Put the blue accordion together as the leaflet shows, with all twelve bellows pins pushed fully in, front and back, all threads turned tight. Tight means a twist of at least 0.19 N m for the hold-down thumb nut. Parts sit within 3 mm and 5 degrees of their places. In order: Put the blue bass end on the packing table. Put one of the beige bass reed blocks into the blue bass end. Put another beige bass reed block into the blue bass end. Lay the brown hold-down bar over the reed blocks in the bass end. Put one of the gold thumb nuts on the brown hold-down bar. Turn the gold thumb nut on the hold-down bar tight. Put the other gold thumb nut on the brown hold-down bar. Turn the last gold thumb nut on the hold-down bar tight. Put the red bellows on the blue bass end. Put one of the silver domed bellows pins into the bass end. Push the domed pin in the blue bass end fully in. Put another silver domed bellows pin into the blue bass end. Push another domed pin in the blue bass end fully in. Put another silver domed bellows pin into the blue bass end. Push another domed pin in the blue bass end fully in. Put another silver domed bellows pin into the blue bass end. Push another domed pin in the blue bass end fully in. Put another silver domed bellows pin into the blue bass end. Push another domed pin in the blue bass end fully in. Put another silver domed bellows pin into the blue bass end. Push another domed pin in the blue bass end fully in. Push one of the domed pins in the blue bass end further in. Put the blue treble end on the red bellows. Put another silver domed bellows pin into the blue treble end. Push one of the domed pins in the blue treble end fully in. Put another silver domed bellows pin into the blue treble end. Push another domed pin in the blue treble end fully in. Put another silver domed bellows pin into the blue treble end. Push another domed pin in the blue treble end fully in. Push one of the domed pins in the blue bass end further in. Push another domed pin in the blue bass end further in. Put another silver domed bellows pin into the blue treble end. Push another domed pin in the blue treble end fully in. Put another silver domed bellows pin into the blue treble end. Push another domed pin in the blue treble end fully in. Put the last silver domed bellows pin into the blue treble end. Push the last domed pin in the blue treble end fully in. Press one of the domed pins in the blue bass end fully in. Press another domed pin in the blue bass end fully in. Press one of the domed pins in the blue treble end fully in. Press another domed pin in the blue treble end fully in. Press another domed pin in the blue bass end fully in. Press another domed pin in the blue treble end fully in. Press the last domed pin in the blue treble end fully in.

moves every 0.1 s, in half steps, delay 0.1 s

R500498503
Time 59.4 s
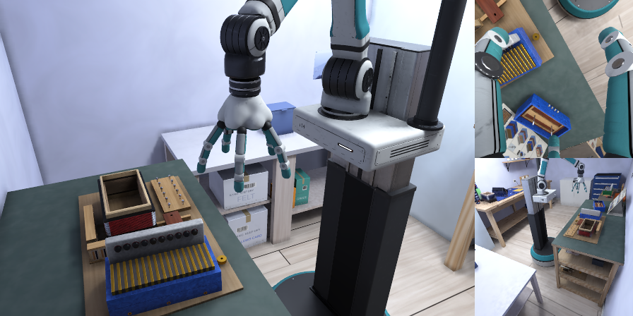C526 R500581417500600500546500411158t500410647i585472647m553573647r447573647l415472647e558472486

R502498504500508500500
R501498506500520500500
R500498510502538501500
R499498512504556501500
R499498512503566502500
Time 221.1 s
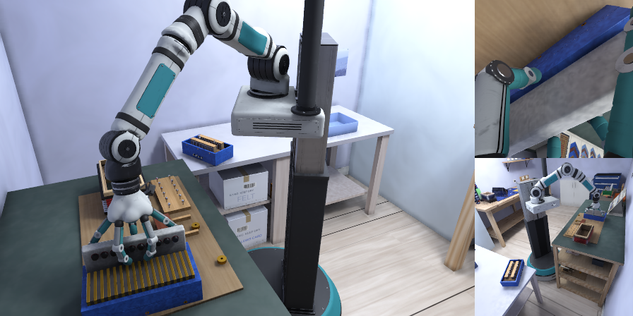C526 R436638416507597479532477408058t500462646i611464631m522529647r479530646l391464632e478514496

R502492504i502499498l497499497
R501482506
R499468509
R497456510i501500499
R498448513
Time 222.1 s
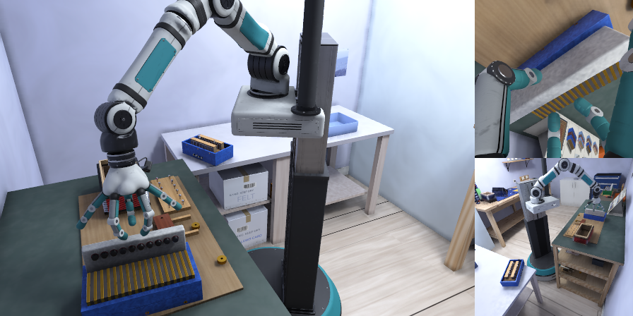C526 R435622420507597479532477408058t500463646i613464629m522530647r478530646l388463629e481504502

hold
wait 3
R502500504
hold
hold
R504496505500498500500t500499500m501501500r499501500
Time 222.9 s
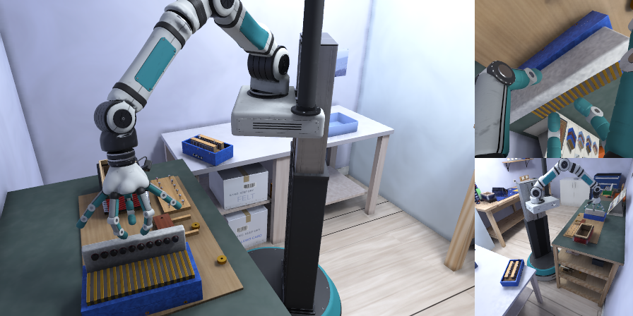C526 R435623420507597479532477408058t500463646i613464629m522530647r478530646l388463629e481504502

R511492523500488503500t500496500m503504500r497504500
R520486548503474507500t500495500
R534482580504454512500
R544484605506438516500m501502500
R546492608507430517500
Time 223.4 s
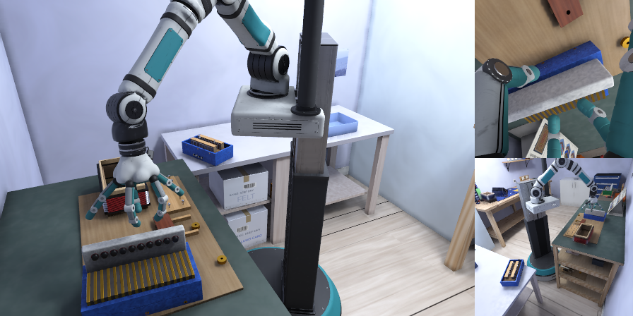C526 R441620435505598483561483423067t500458646i613464629m525533647r476534646l388463629e486494510

R540504599508428516500
R532516586509426511500
R523526575510426510500
R513536558509426509500
R506544546507426507500
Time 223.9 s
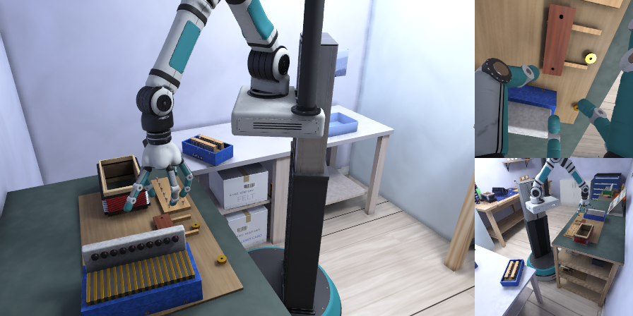C526 R449624456502600492596496472068t500458646i613464629m525534647r476534646l388463629e490487516

R497554532508426506500
R488562521508428506500
R484572508507438505500
R485576504505450503500
R492564501502470501500
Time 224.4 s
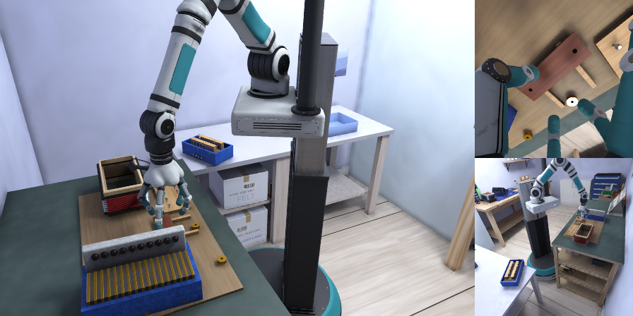C526 R446643462500600500593500538068t500458646i613464629m525534647r476534646l388463629e482497508

R498544503
R500522503
R503506502499500502500
hold
hold
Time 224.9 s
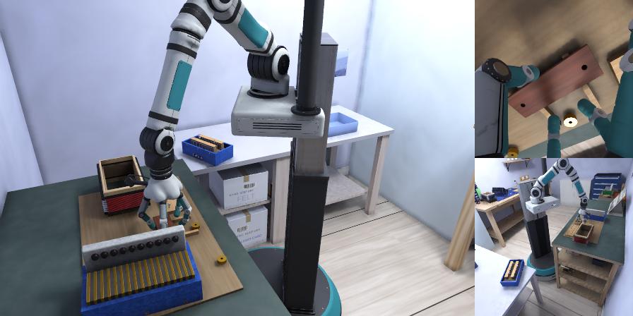C526 R445650462500600500591500542068t500458646i613464629m525534647r476534646l388463629e480501505

R501508498
R500520497500502500500
R501526498
R503520500
R502510501
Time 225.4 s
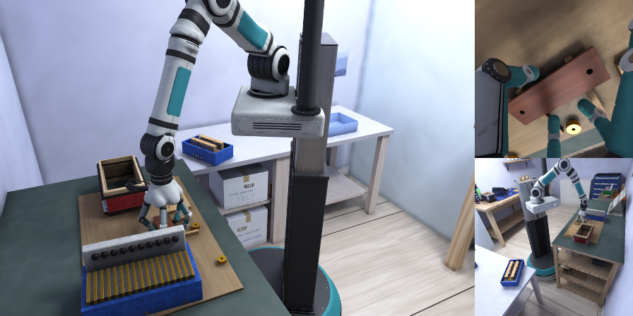C526 R445654461500600500591500542068t500458646i613464629m525534647r476534646l388463629e479504504

hold
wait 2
Rt500502500m498497500r502497500
Rt500506500m496494500r504495500
Rt500509500m494491500r506492500
Rt500511501m493490500r506491500
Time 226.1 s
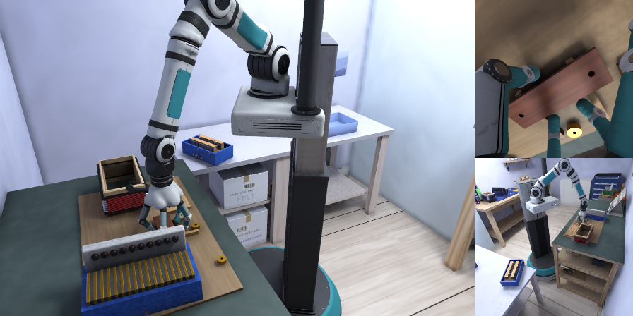C526 R445655461500600500591500541060t500461646i613464629m522531647r478531646l388463629e478505503

Rt500511501m493491500r507491500
Rt500500499m499499499r500499500
Rt500506496i498500502m497495496r502495497l502501502
Rt500512493i495501505m495490494r505491495l505502504
Rt500517492i494502505m493487494r507488494l506502505
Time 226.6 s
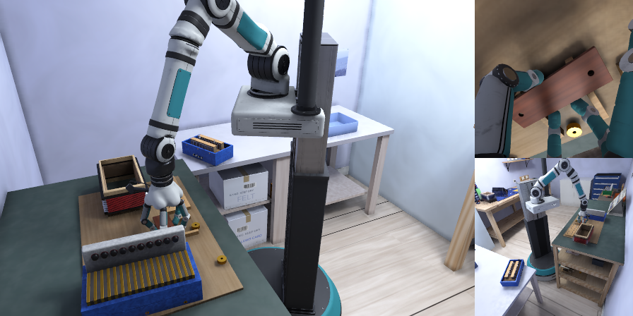C526 R445655461500600500591500541050t500466647i613464630m518526647r481527647l388463629e478505503

Ri494502505m494488495l506502505
Ri494502505l506502505
Ri494502505m495488495r505488495l506502505
Ri494502505m495487495l506502504
Rr504488495l506502504
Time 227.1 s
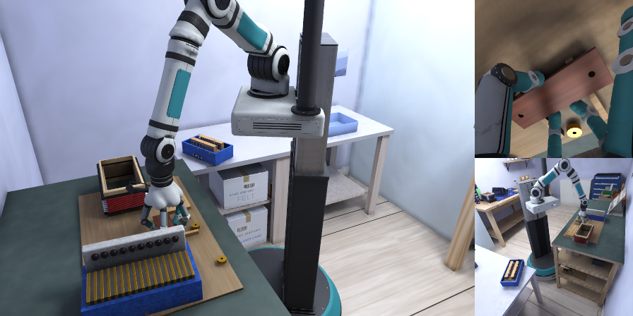C526 R445655461500600500591500541047t500467646i603466638m517526646r483526646l397467637e478505503

Rm496487495l507502504
R502494501l507502504
R502484501l507502504
R502468501l506502503
R502448501
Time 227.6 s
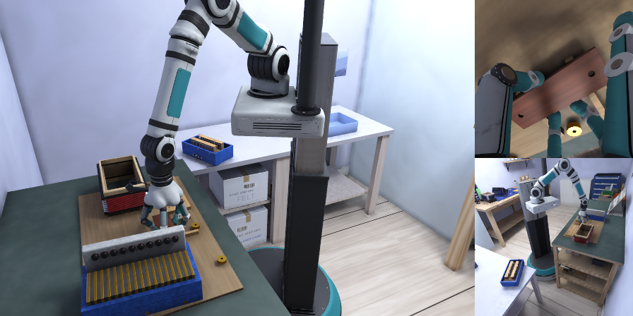C526 R445653461500600500591500541047t500467646i600468640m517525646r483526646l407470643e479503504

R499426512500504500500m497487495r503487495l503501502
R496408527500510500500
R490400549500518500500
R481400572503528500500
R471408590503536500500
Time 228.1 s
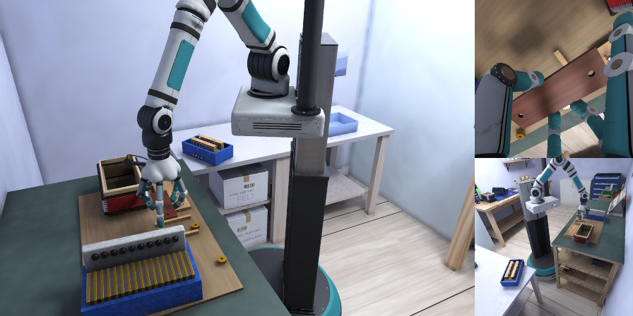C526 R443631468500600499595500532047t500467646i600468640m517525646r483525646l410471645e487487519

R460420601500542500500
R449436606500544500500
R441452610501546498500m498486496r502487496
R436466614503548500500
R431476618503550500500
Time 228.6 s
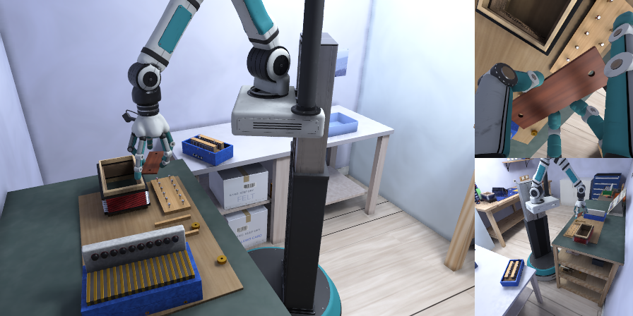C526 R431614495500600499600500493047t500466646i600468640m518525646r483525646l411471645e490478538

R431486621502548501500
R431492621502546501500
R436498621502546501500
R439506624502546501500
R446512628502544501500
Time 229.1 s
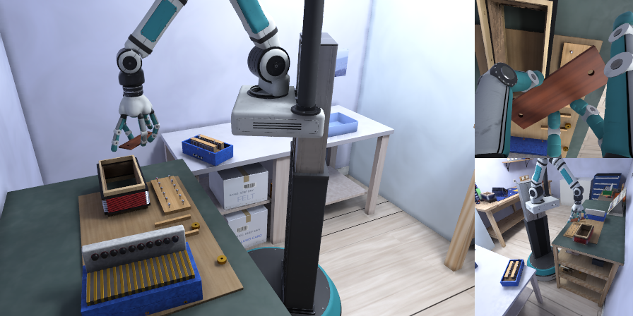C526 R413611527500600499587499452047t500466646i600468640m518524646r483525646l411471645e484479549

R450514629503542500500t500517493m498487495r501487495
R458516632503542500500
R462520633502540501500
R471524634502538501500
R478528634502538501500
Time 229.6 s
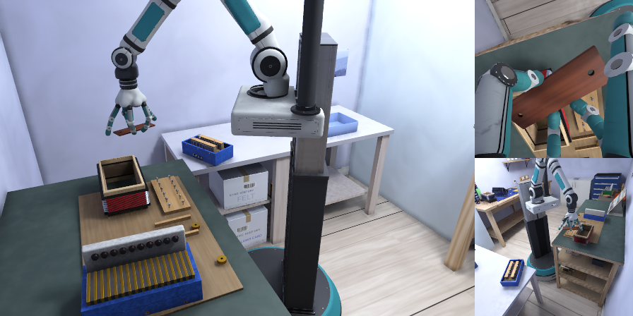C526 R402615558501600499566499425046t500466646i600468640m518524646r482524646l411471645e476482558

R484530636502538501500m499486495r501487496
R492532636502538501500
R499534636502536501500
R507536635502534501500
R515536634502534501500
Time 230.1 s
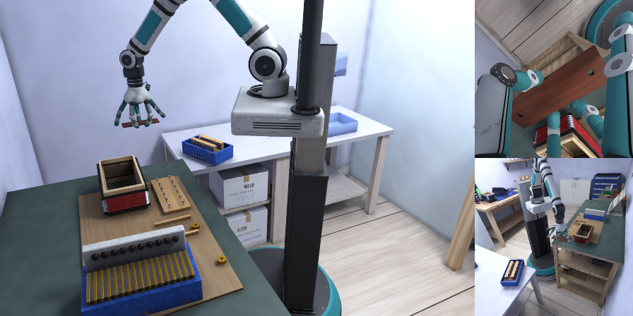C526 R399623593500600499536499407047t500466646i600468640m518524646r482524646l411471645e469489574

R522538631502534501500
R529542628503534500500
R536544629503532500500
R544544625502532501500
R549544621500532500500
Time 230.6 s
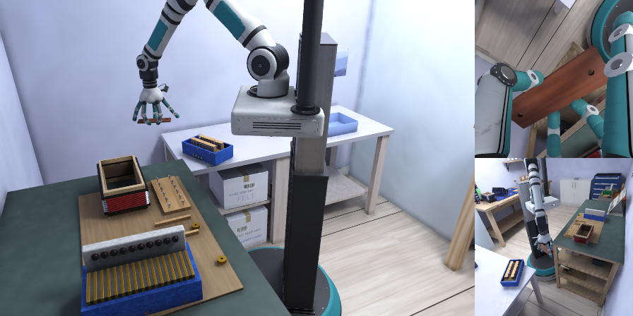C526 R406634628500600500506500400047t500466646i600468640m518524646r482524646l411471645e467498592

R557546617501532498500m500486495r500487495
R563546611503530500500
R570548606502530501500
R573548604502530501500
R581550600503530500500
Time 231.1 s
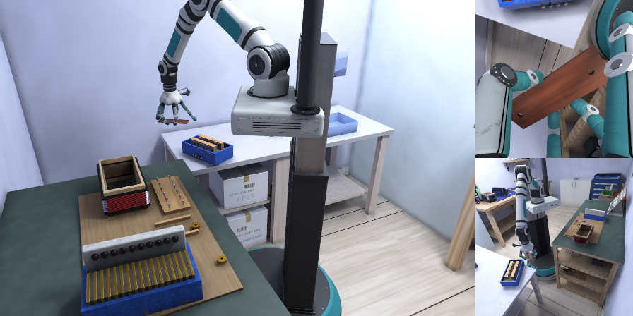C526 R423648661500600499474499403047t500466646i600468640m519524646r482524646l411471645e472511614

R586550593503528500500
R591552586502528501500
R594552582502528501500
R599554575501528498500r499487496
R603554569501528498500
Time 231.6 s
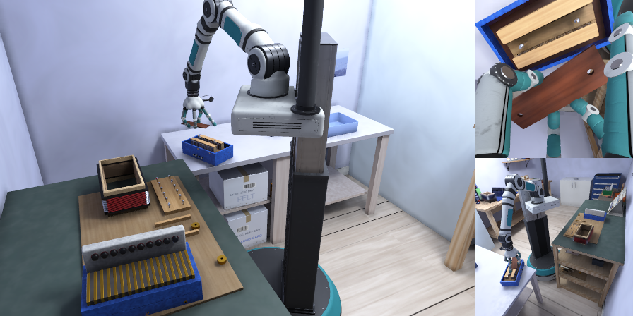C526 R444660683499600499452499412047t500465646i600468640m519523646r482524646l411471645e480521627

R594552557503526500500
R576550542503520500500
R550542523501512498500
R523528509
R504514501502502501500
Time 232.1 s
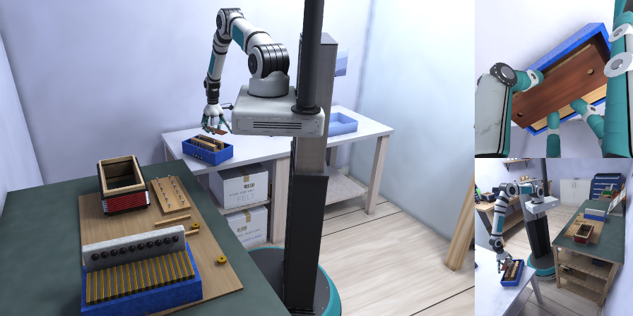C526 R467675697500600499435500424047t500465646i600468640m518523646r482524646l411471645e491534638

R500504497
hold
Rt500518492m501487496r499487496
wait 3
R501496496
hold
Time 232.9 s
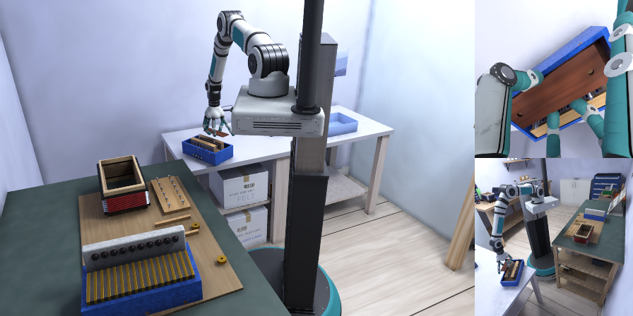C526 R467677697500600500435500424047t500465646i600468640m519523646r482524646l411471645e491534638

R500498497
hold
hold
R485498490501500498500
R469500478
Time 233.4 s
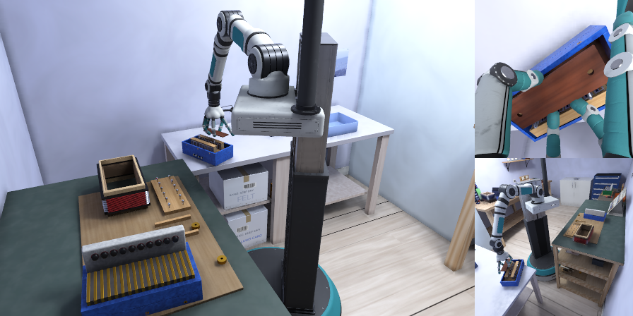C526 R466677696500600500435500424047t500465646i600468640m519523646r482524646l411471645e490534637

R460502474
R463506476
R468508480
R476508483
R484504488
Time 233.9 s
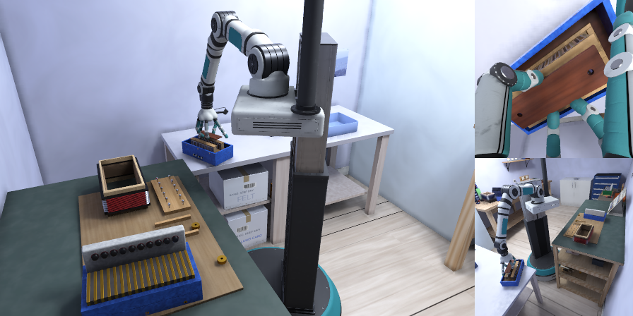C526 R457678691501600500435501424047t500465646i600468640m519523646r482524646l411471645e485535635

R493502493t500519492r498488496
R498502496
hold
R501500498
hold
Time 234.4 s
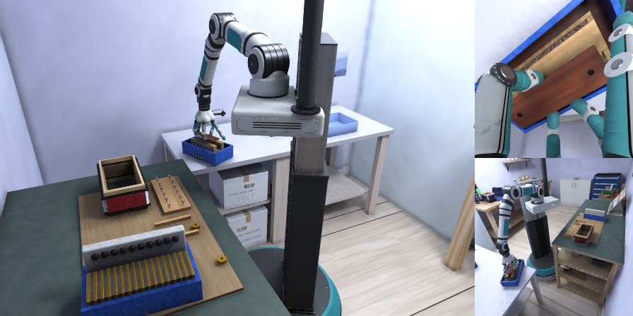C526 R454680690501600500435501424047t500465646i600468640m519524646r481524646l411471645e483536635

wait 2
R501498498
R501500498
hold
R501500498
R501500498
hold
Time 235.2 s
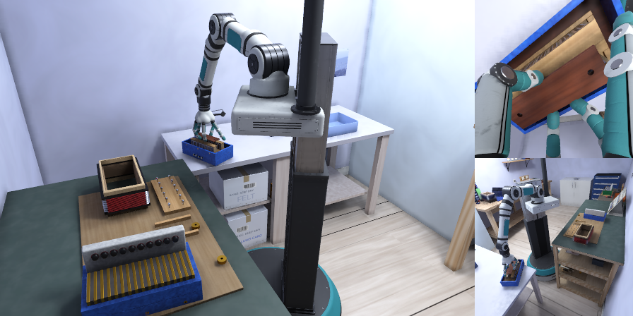C526 R454680690501600500435501424047t500465646i600468640m519524646r481524646l411471645e483537635

hold
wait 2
R503500500
hold
hold
R502500497
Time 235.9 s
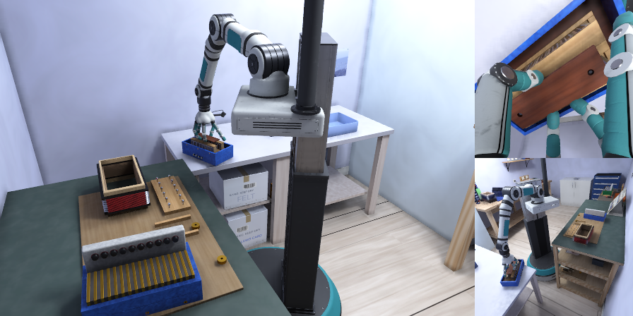C526 R455681690501600500435501424047t500465646i600468640m519524646r481524646l411471645e483537635

hold
R501500498
Rm502487496r498488497
hold
hold
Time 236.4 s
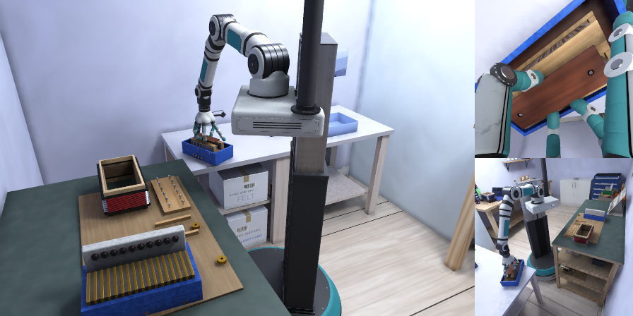C526 R455681690501600500435501424047t500465646i600468640m519524646r481524646l411471645e483538635

R502500497
R501504498
R501504498
R501504498
R501502498
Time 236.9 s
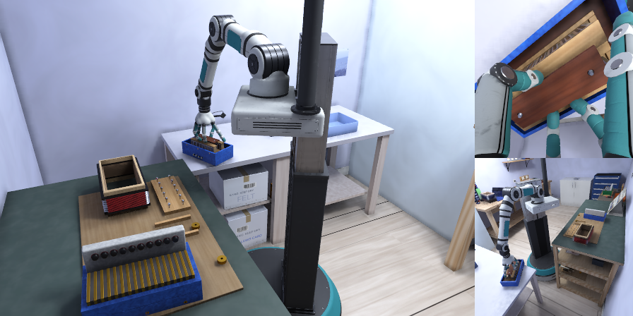C526 R455682690501600500435501424047t500465646i600468640m519524646r481524646l411471645e483539635

R501504498
hold
hold
R501498498
hold
hold
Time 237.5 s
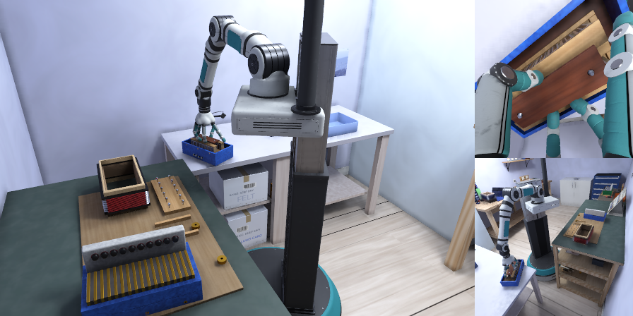C526 R455682690500600500435500424047t500465646i600468640m519523646r481524646l411471645e483539635

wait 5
Rt500514494m499493498r501493498
Rt500504499m500497500r500497500
Rt500499500m501500500r499500500
Rm501500500r499500500
Rt500500499m501501500r499501500
Rt500500499m502501500r498501500
Rt500499500m503502500r497502500
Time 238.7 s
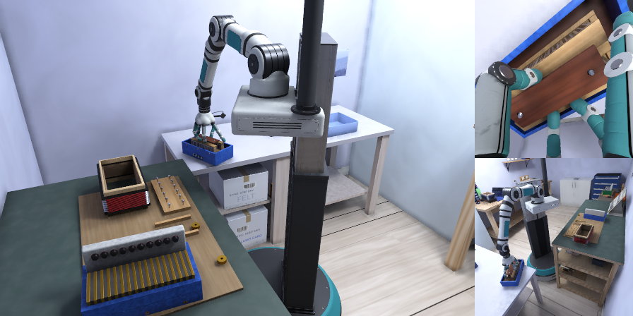C526 R454682690500600500435500424050t500463646i600468640m519525646r482525646l411471645e483539635

Rr497502500
R501496498t500499500m503502500r497502500
R502490497
R502482497i503499498m501502500r499502500l494498497
R501468498t500501500i506498495m501503500r500502500l487496492
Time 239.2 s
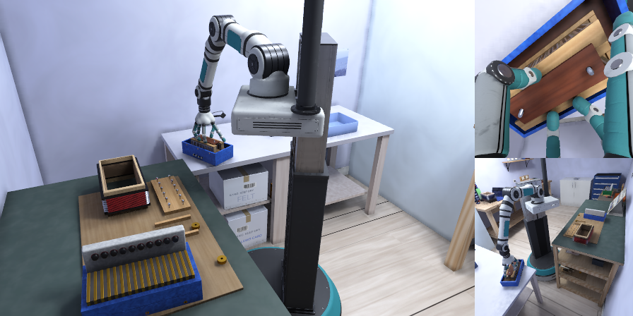C526 R455681690500600500435501424056t500462646i600468640m522527646r478527646l410471645e483537635

R501458498t500502500i508497493m500502500l487496492
R501460498m500502500r500502500l487496491
R501472498i507498495l488496491
R501486498i505499496l490497492
Ri504499496
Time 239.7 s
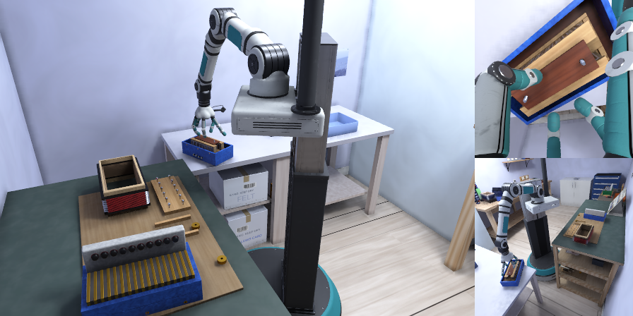C526 R455674690500600500435501424057t500463646i604466637m522529646r478530646l394466635e484531633

Ri506498495l497499497
Ri506498495
Rt500499501m500501501r500501501
Rt500490503i497501502m505507503r495507503l504501503
Rt500476505i487504510m515522505r484521505l513504510
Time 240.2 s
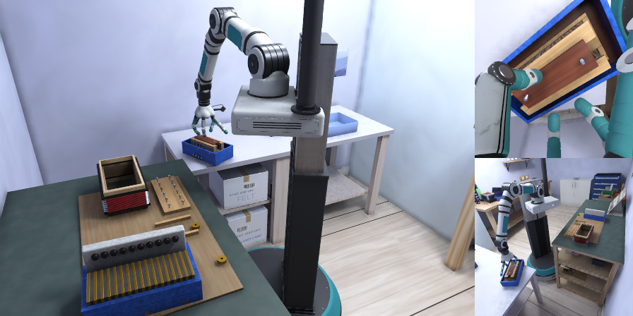C526 R455673690501600500435501424059t500463647i613464629m522530647r478531647l388464630e484531633

Rt500460502i479507514m524534502r475533502l521507514
R501496498t500458498i479507512m526535498r474535498l522507514
Ri487504506m518524495r482525495l516505509
Rt500485496i495501501
Rt500494498i501500498m503505498
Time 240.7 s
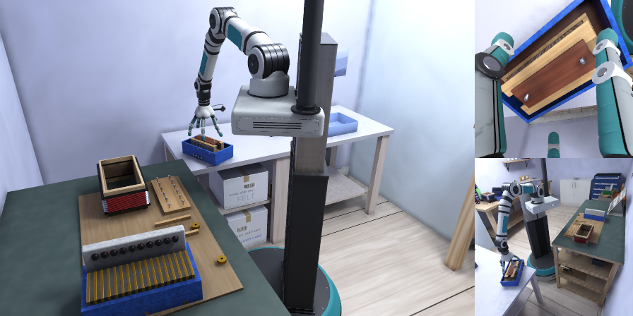C526 R454673690501600500435501424158t500412648i582473650m552571647r448571647l413472646e484531633

Ri503499497
Rt500499500
R498496496500498500500t500506500i502499497m499498500r501498500l503501500
R482488484500496500500t500509500i498501497m497495500r504495500l506502500
R460478467500490500500t500511500i494502499m495493500r505493500l508503500
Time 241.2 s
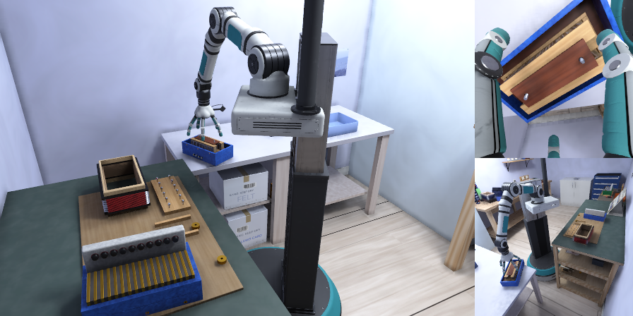C526 R453672689501600500436500423157t500415647i583473648m551571647r449570647l417473647e483530633

R436466442500484500500t500510500i491503499m494492500r506492500l509503500
R417456424500478500500t500508500i490503500m494492500r506492500l510503500
R412450410500476500500t500506500i490503500m494492500r506492500l510503500
R416450404500476500500t500504500i490503500m494492500r507491500l510503500
R424450400500476500500t500504500i490503500m494492500r507491500l511503500
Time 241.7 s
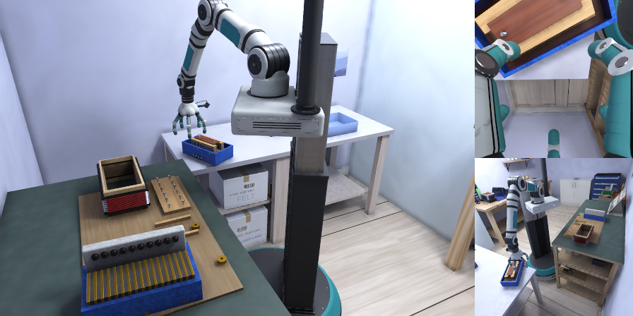C526 R432662669501600501452501412128t500427647i568478647m542558647r458558647l432478647e472519620

R429450396498474499500t500505500i490503500m494492500r507491500l511503500
R433452391497474500500t500507500i490503500m494492500r507491500l511504500
R437454384499474502500t500508500i490504500m494491500r507491500l510504500
R445456380499474502500t500508500i489504500m494491500r507491500l511504500
R454456379498474499500t500508500i489504500m493491500r507490500l511504500
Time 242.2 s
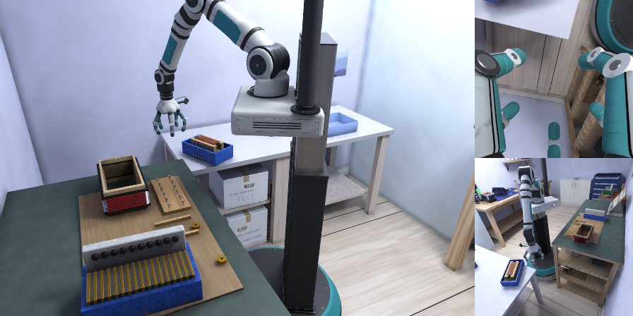C526 R415651643501600501472501404103t500436647i555482647m535547647r467546647l446482647e466509606

R461458379498474499500t500508500i489503500m493491500r507490500l511504500
R466458375499474502500t500508500i489503500m493491500r507490500l511504500
R476460372499474502500t500509500i489504500m493490500r507490500l512503500
R482462370497472500500t500510500i488504500m493490500r507490500l512503500
R489464370498472499500t500511500i488504500m493490500r507490500l512504500
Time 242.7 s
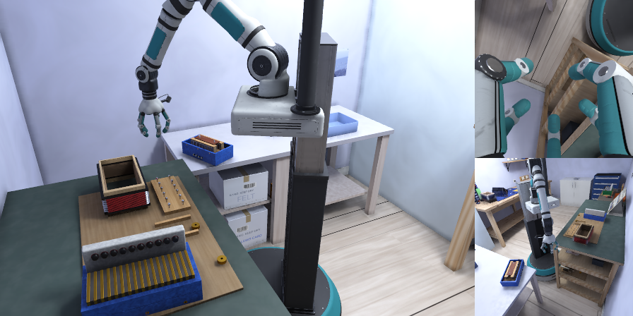C526 R405639606500600501499501400068t500450647i537488647m524533647r478530647l464488647e464496582

R495464369498472499500t500511500i492502500m493490500r503495500l506502500
R505464369497472500500t500512499i494502499m496495499r503495499l506502499
R514466370497470500500t500512499i496501499m497496499
R520468372498470499500t500511500r502498500
R527470372498470499500t500503499i493502498m495493498r505494498l507502498
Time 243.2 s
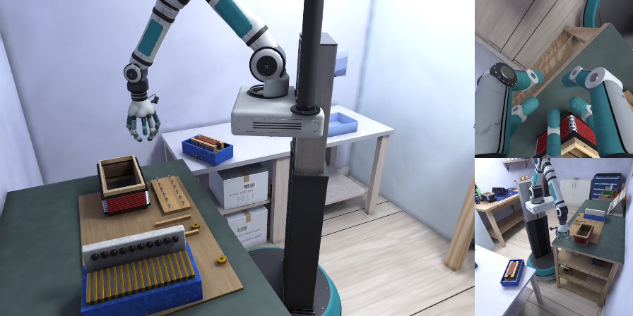C526 R406630571501600501525501403044t500468646i528491646m517524647r483523646l472491646e469488564

R534472372497468500500t500499500i499501500m499499500r501500500l501500500
R542474375497468500500t500502500
R550476378498468499500t500505499i496501499m498497499r502496499l503501499
R556478380498468499500t500512496i487504494m492489494r508489494l512504494
R563480383497466500500t500501501i501499501m501501501r499501501l499500501
